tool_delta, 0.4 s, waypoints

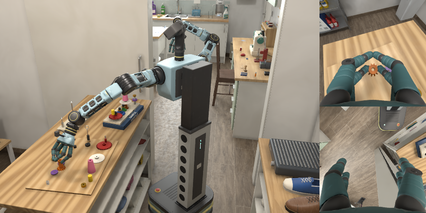R 137 582 2258, 0 100 0, -74 0 -67, 112, tips 19 -66 131, 19 66 131, -19 66 131, -19 -66 131. L -507 844 1159, -36 72 -59, -85 0 53, 0, tips 19 7 131, 19 -6 131, -19 -15 131, -19 18 131. Base. Camera 979, 0 43 90, 100 1 0

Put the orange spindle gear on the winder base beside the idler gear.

R500500500 L455594397461500541500t500498499i500505498m500504499r500496498 B500500500
